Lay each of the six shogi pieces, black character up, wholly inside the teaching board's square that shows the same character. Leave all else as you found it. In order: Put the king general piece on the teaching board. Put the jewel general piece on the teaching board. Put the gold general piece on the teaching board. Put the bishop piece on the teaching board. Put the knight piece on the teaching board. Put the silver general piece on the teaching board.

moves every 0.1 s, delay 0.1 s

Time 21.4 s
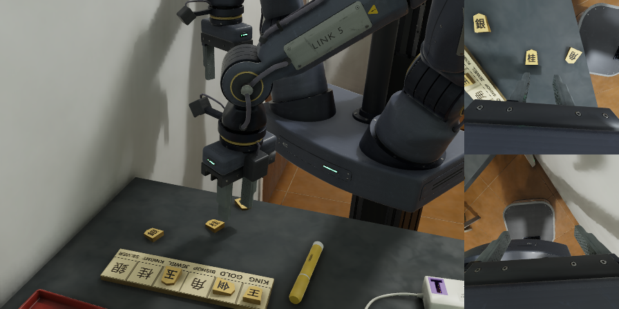C529 R497584474500600500439500579110e514490542 L502610404495600506577500563038e569507395

L507505534496517497500
L506510528496515497500
L503507516498510498500
hold
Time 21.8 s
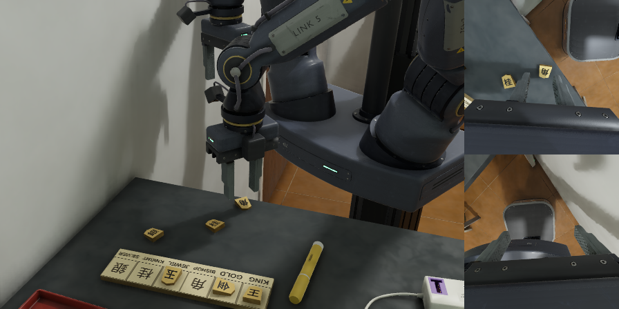C529 R497584474500600500439500579110e514490542 L504612418500600500590500544038e564507398

L501500500
hold
L501501500
L501508500
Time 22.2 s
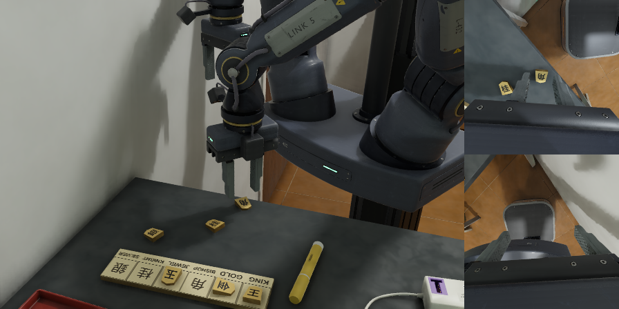C529 R497584474500600500439500579110e514490542 L504613418500600501590499543038e564507398

L502515499499499501490
L502514499
L502509500500500500500
hold
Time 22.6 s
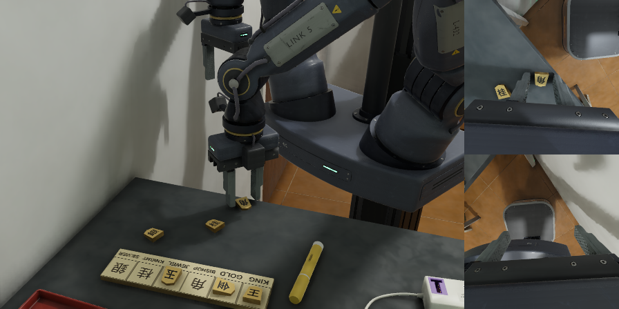C529 R497584474500600500439500579110e514490542 L505618418500600500590500544038e561509398

L501501500
hold
L500500501500500500491
hold
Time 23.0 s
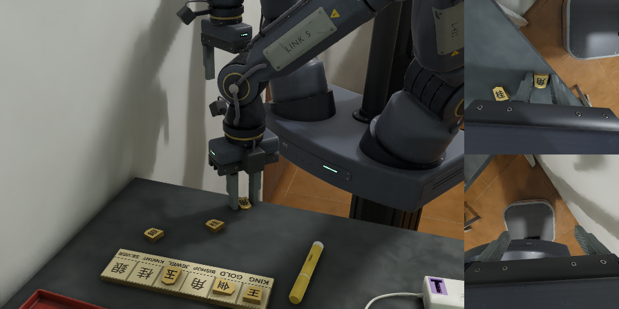C529 R497584474500600500439500579110e514490542 L505619418500600500590500543028e561509397

hold
L501499500
L501495500500500500496
L501486500
L499480494500496500500
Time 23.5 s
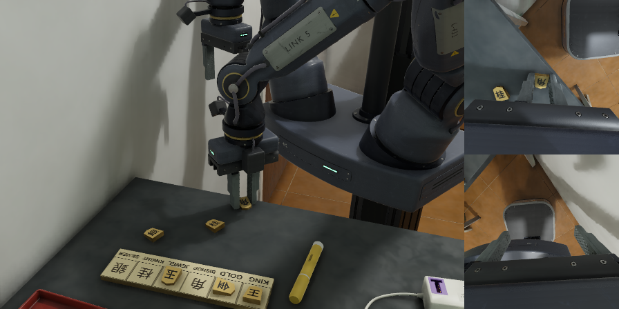C529 R497584474500600500439500579110e514490542 L505617418500600500590500543023e562508398

L495478484500488500500
L490483471500482500500
L487492461500481500500
L485498455500481500500
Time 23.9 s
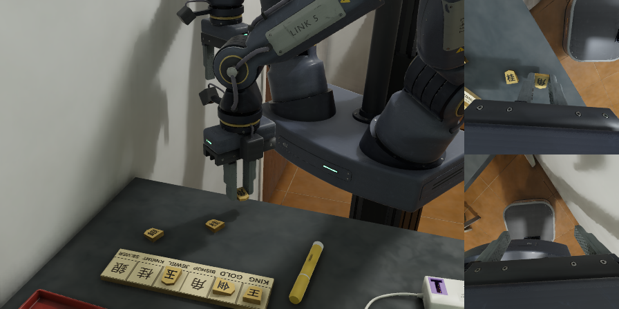C529 R497584474500600500439500579110e514490542 L502610409500600500581500559023e565508397

L485500454500481500500
L484499453499480500500
L484500454499480501500e492515488
L484500454499480501500
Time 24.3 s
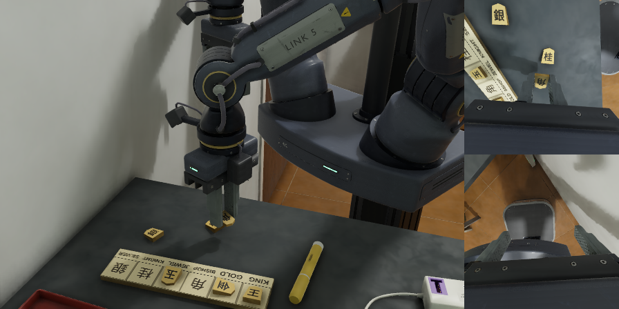C529 R497584474500600500439500579110e514490542 L496610392501600501564499577023e563511394

L485500453500481500500
L486501459500481500500
L488504465499481500500
L492505477499485501500
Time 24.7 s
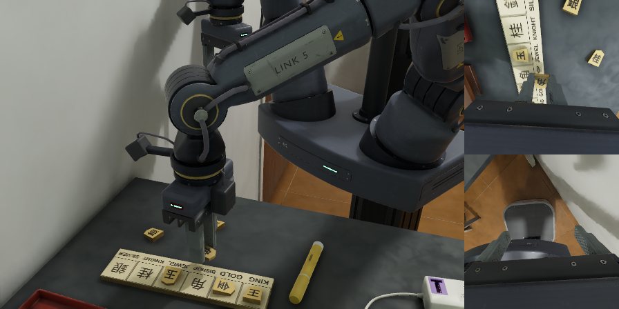C529 R497584474500600500439500579110e514490542 L488610371500600501536499593023e557520388

L497503490499492501500
L500500498
hold
hold
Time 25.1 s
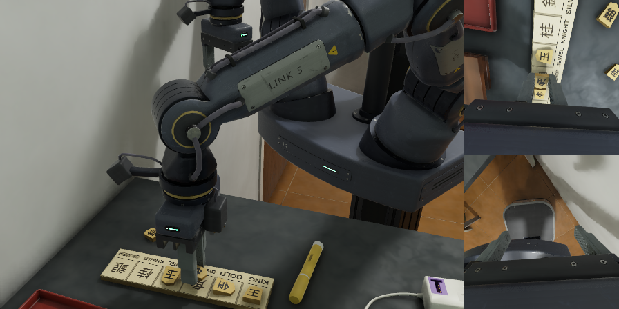C529 R497584474500600500439500579110e514490543 L487612367500600500526500596023e556522388

L501505501500499500500
L500510501500498500500
L500511500500498500500
L500508500
